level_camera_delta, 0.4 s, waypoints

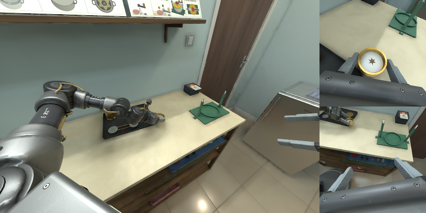R 449 292 249, -42 66 63, 68 -23 70, 110. L -6 486 521, 57 59 57, 70 0 -71, 73. Base. Camera 555, 0 61 79, 100 0 0

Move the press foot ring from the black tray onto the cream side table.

R500500500 L551539484501521498489 B500500500
